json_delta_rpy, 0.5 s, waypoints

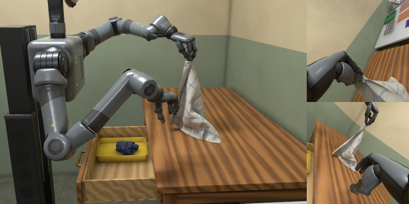R 497 -188 985, 21 23 -95, 65 69 31, 44, tips 17 16 124, 26 76 125, 6 77 124, -13 40 66. L 625 86 1171, 37 -6 -93, -72 61 -33, 0, tips 15 -37 124, 24 -48 124, 6 -48 125, -14 -43 56. Base. Camera 382 -1313 1376, 5 96 -29, 100 -5 1

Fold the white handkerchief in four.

{"right": {"position": {"x": 11.0, "y": 39.2, "z": 45.8}, "rotation": {"roll": 8.6, "pitch": -8.5, "yaw": 4.2}, "grip": 0.45, "thumb": {"thumb_x": 0.0, "thumb_y": 0.7, "thumb_z": -0.3}, "index": {"index_x": 0.0, "index_y": 1.0, "index_z": -0.1}, "middle": {"middle_x": 0.0, "middle_y": 1.0, "middle_z": 0.0}, "ring": {"ring_x": 0.0, "ring_y": 1.1, "ring_z": 0.1}}, "left": {"position": {"x": -9.8, "y": -14.2, "z": 126.7}, "rotation": {"roll": -6.0, "pitch": -5.7, "yaw": 19.8}, "thumb": {"thumb_x": 6.0, "thumb_y": -35.0, "thumb_z": -17.2}, "index": {"index_x": -0.9, "index_y": 15.8, "index_z": -7.7}, "middle": {"middle_x": 0.0, "middle_y": 14.7, "middle_z": -9.3}, "ring": {"ring_x": 0.1, "ring_y": 0.3, "ring_z": 0.3}}}
